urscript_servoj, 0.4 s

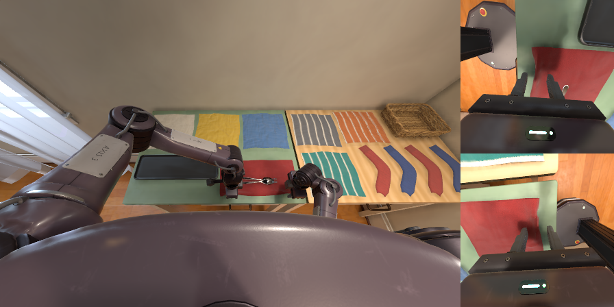R joints -16 -4 23 105 -59 -87 -55, 328 -282 822, 0 0 -100, -100 -1 0, 41. L joints 72 6 -120 90 -58 -18 84, 328 -7 822, 0 0 -100, 100 0 0, 40. Torso joints 854. Base. Head 0 60. Camera 120 -1 1548, 50 0 -87, 0 -100 0
servoj([-0.2816, -0.0782, 0.4098, 1.8368, -1.0348, -1.5194, -0.9581]) # right
rq_move(161) # right
servoj([1.2611, 0.1026, -2.1015, 1.5790, -1.0095, -0.3103, 1.4741]) # left
rq_move(162) # left
set_torso([0.854])
set_base([0.000, 0.000, 0.0000])
set_head([0.0007, 1.0508])

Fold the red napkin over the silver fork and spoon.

servoj([-0.3141, 0.0115, 0.3362, 1.7903, -0.9845, -1.4338, -0.9148]) # right
servoj([1.2203, 0.0872, -2.1228, 1.5336, -0.9764, -0.3248, 1.4489]) # left
set_head([0.0007, 1.0487])
